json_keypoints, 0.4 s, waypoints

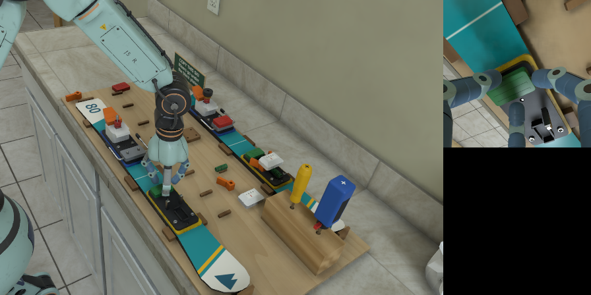R 362 -165 59, -1 0 -100, 51 -86 0, 36, tips 0 -26 146, 22 12 146, -23 13 146. Base. Camera -25 -763 750, 53 58 -62, 80 -59 13
{"arm": {"points": [363.6, -164.6, 179.4, 347.8, -140.6, 59.5, 376.2, -189.1, 59.3], "thumb": [0.0, -26.3, 146.3], "index": [22.5, 12.4, 145.8], "middle": [-23.1, 12.9, 146.1]}, "base": [0.0, 0.0, 0.000]}

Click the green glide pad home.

{"arm": {"points": [353.4, -166.0, 186.4, 344.9, -151.9, 66.4, 361.5, -180.3, 66.4], "thumb": [0.0, -14.8, 145.9], "index": [11.9, 7.1, 144.9], "middle": [-12.4, 7.5, 145.2]}, "base": [0.0, -0.1, 0.000]}
